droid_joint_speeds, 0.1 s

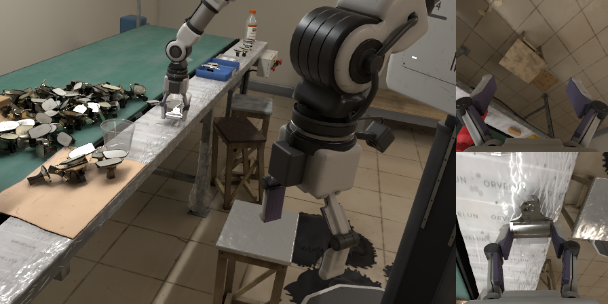R joints 104 63 67 -24 -31 83, 383 -722 32, 1 -1 -100, -82 57 -1, 54. L joints 122 0 68 0 -54 0, 681 247 285, 0 0 -100, 0 100 0, 96. Torso joints 698. Camera 985 553 590, -49 -76 -43, -86 50 11

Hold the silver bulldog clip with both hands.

[1.25, 0.51, 0.38, -1.66, -0.76, 0.92, 0.54, -0.01, 0.00, -0.01, 0.00, -0.01, 0.00, 0.00, 0.000]
